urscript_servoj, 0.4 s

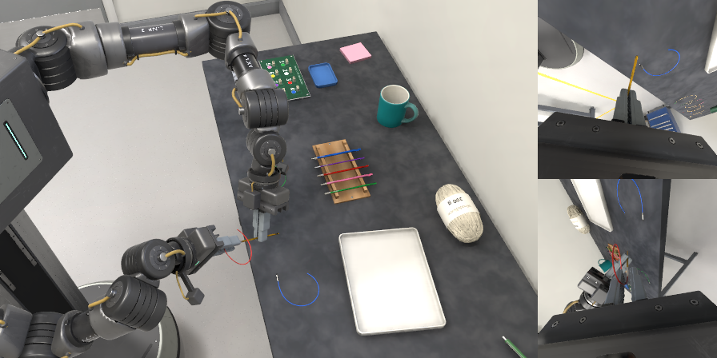R joints 34 -12 -27 96 -74 -56 159, 514 168 150, 35 74 -57, -49 -37 -79, 12. L joints 81 51 -92 102 -55 6 33, 545 240 103, 14 -49 -86, 93 -22 28, 3. Torso joints 797. Camera 857 -299 1081, -29 55 -78, 90 44 -3
servoj([0.5927, -0.2140, -0.4705, 1.6688, -1.2830, -0.9808, 2.7822]) # right
rq_move(228) # right
servoj([1.4201, 0.8902, -1.5983, 1.7725, -0.9567, 0.0986, 0.5730]) # left
rq_move(249) # left
set_torso([0.797])

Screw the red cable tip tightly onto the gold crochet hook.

servoj([0.6005, -0.2000, -0.4816, 1.6844, -1.2941, -0.9715, 2.7961]) # right
rq_move(190) # right
servoj([1.4186, 0.8899, -1.5985, 1.7721, -0.9555, 0.0978, 0.5728]) # left
rq_move(254) # left
